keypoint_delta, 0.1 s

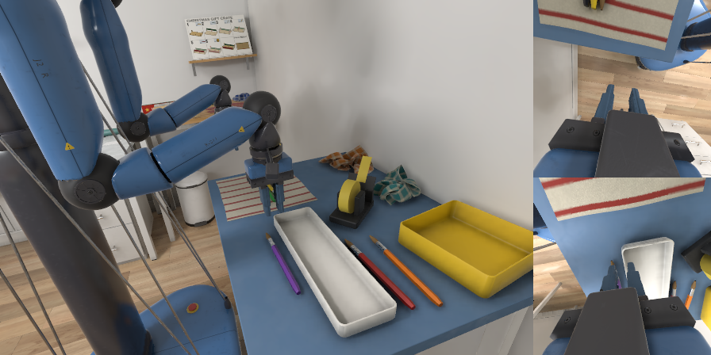R -17 327 535, 2 100 1, 96 -2 29, 20. L -166 315 967, 4 98 -17, -96 -1 -28, 29. Base. Camera 397, -4 42 91, 100 10 0

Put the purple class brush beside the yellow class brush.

R499506449505500499505499499 B500500500
